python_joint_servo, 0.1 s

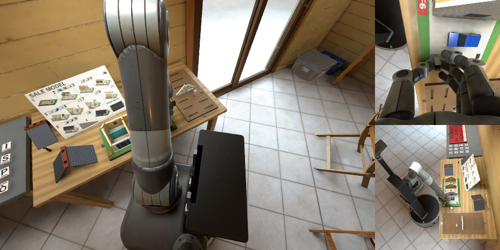R joints 84 24 7 131 -2 21 -36, 171 -412 66, 9 -10 -99, 63 -76 14, 15, tips 0 -20 176, 30 16 177, 0 18 179, -30 14 176. Torso joints 768. Base. Head -80 57. Camera -48 86 811, 9 -54 -83, -99 -17 0
arm.servo_j([1.458, 0.412, 0.118, 2.294, -0.036, 0.369, -0.622])
arm.gripper.move(0.015)
arm.move_thumb(0.000, -0.020, 0.176)
arm.move_index(0.030, 0.016, 0.177)
arm.move_middle(0.000, 0.018, 0.179)
arm.move_ring(-0.030, 0.014, 0.176)
torso.move(0.768)
base.move(0.000, 0.000, 0.000)
head.move(-1.401, 0.988)

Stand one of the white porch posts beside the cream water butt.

arm.servo_j([1.459, 0.363, 0.119, 2.291, -0.047, 0.430, -0.639])
arm.gripper.move(0.029)
arm.move_thumb(0.000, -0.027, 0.176)
arm.move_index(0.030, 0.023, 0.178)
arm.move_middle(0.000, 0.025, 0.178)
arm.move_ring(-0.030, 0.023, 0.177)
